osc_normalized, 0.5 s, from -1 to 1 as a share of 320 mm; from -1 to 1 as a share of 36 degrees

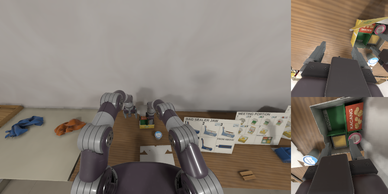R 551 -35 851, -1 0 -100, 100 6 -1, 58. L 538 145 934, -1 0 -100, 0 -100 1, 86. Base. Camera 27 2 1673, 72 2 -69, 2 -100 0

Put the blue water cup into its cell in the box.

[-0.001, -0.017, 0.324, 0.030, -0.023, -0.129, -0.24, -0.046, -0.079, -0.007, -0.001, -0.038, 0.000, -0.83, 0.000, 0.000, 0.000]
